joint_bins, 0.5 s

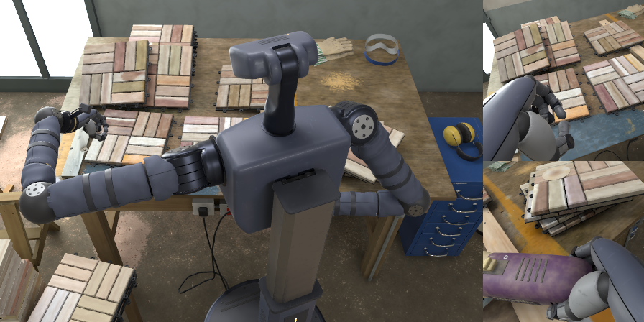R joints -31 35 -57 130 -59 -89 161, 229 -169 92, 65 27 -71, 23 -96 -15, 41, tips 11 10 127, 19 73 126, 2 60 127, -12 58 122, -28 61 109. L joints 50 87 -55 99 123 -53 -13, 472 380 323, -16 -44 -88, -94 34 0, 0, tips 18 -37 106, 19 -56 108, 6 -44 74, -10 -40 66, -21 -39 60. Torso joints 828. Base. Camera -650 366 1380, 62 -24 -75, -36 -93 1

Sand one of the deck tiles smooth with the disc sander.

128 128 128 128 128 128 128 69 130 128 128 128 128 128 128 128 128 128 128 128 128 128 128 128 128 128 128 128 128 128 0 128 128 128 128 128 128 128 128 128 128 128 128 128 128 128 128 128 128 128
